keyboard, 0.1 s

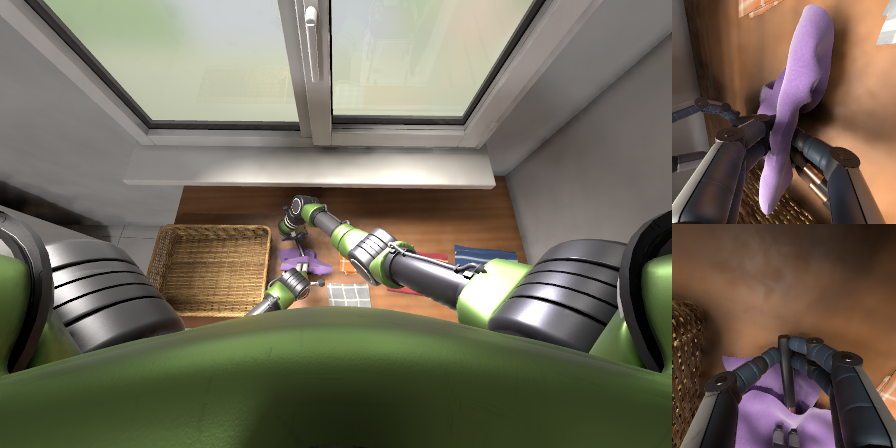R -164 974 321, 0 100 -1, 92 0 40, 8, tips 0 -12 145, 12 13 147, -12 14 147. L -122 969 190, 0 77 64, 0 64 -77, 0, tips 0 6 143, 12 -5 146, -12 -5 146. Base. Head 0 69. Camera 1016, 0 93 36, 100 0 0

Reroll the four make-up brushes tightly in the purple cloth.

R> x8
